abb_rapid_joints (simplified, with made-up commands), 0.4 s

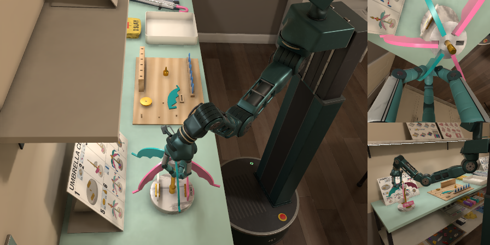R joints -31 67 71 -23 -101 -145, 613 284 240, 4 13 -99, -97 23 -1, 2, tips 0 -13 152, 6 3 151, -6 3 150. Torso joints 583. Base. Camera 881 903 1183, -27 -64 -72, -94 32 7
MoveAbsJ [-30.8,67.0,71.1,-22.9,-101.5,-145.3], v10, fine, tool0;
g_MoveTo 1.6;
Set_thumb [0.0,-13.4,152.4];
Set_index [5.9,3.4,151.0];
Set_middle [-6.1,3.5,150.4];
Set_torso [583.5];
Set_base [0.0,0.0,0.0];

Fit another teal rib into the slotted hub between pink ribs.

MoveAbsJ [-30.8,67.0,71.0,-22.9,-101.4,-145.3], v10, fine, tool0;
g_MoveTo 0.0;
Set_thumb [0.0,-14.4,152.4];
Set_index [4.9,3.4,151.0];
Set_middle [-5.0,3.5,150.4];
